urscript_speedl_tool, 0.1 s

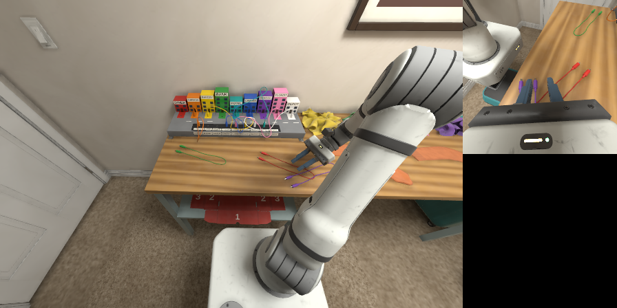R 269 505 377, -74 62 -26, -37 -7 93, 30. Base. Camera 578, 0 76 65, 100 0 0

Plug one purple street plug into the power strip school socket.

speedl(in_tool([-0.055, -0.016, 0.054, 0.06, 0.27, 0.10]), a=5)
rq_move(185)
set_base([0.000, 0.000, 0.00])
